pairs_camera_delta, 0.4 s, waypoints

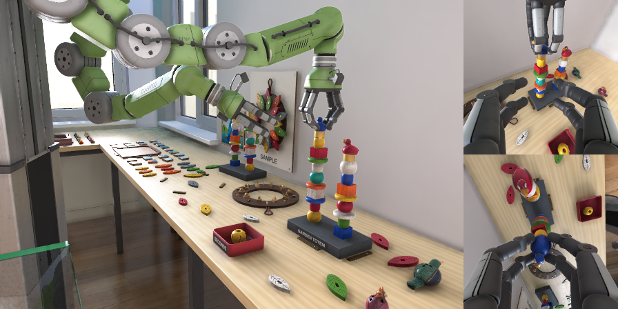R 239 -80 934, -1 98 22, -97 4 -24, 18, tips 18 -16 145, 18 18 146, -18 13 144, -18 -15 145. L 99 -77 938, 86 50 9, -3 22 -98, 42, tips 18 29 146, 18 -29 147, -18 -29 146, -18 29 146. Base. Camera 1191, 1 -98 -22

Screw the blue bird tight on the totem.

R: position x=+0 y=+0 z=+0 rotation rx=-0.8 ry=+47.0 rz=+10.4 grip=-15 thumb thumb_x=+0 thumb_y=+9 thumb_z=-4 index index_x=+0 index_y=-17 index_z=-7 middle middle_x=+0 middle_y=-10 middle_z=-4 ring ring_x=+0 ring_y=+14 ring_z=-6 | L: position x=+0 y=+0 z=+0 grip=+1 thumb thumb_x=+0 thumb_y=+0 thumb_z=+0 index index_x=+0 index_y=+0 index_z=-1 middle middle_x=+0 middle_y=+0 middle_z=+0 ring ring_x=+0 ring_y=+0 ring_z=+0 | base forward=+0 left=+0 turn_left=+0.0
